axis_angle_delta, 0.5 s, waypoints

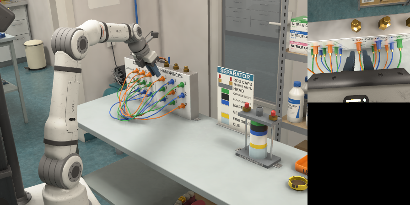R 575 318 185, 49 13 -86, 24 -97 0, 19. Base. Camera -160 -1192 722, 40 84 -37, 89 -45 -6

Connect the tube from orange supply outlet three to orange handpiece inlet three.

position: -7.6 -1.9 7.3; rotation: -0.23 0.97 0.00 4.3; gripper: 5.9
